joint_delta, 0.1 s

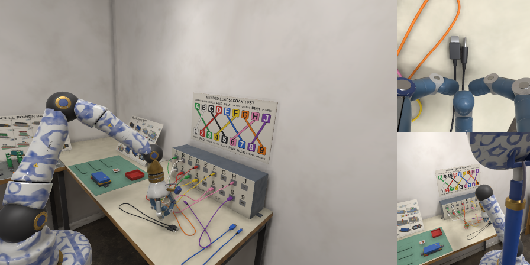R joints -42 27 -61 117 17 45 164, 453 -107 42, 3 -21 -98, -98 17 -7, 16, tips 0 -15 133, 13 8 132, 15 -8 102. Torso joints 426. Base. Camera 30 -677 561, 70 67 -24, 70 -71 6

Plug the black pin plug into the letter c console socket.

R500500500500500500500502t500500500i500499499m503498493 B500500500
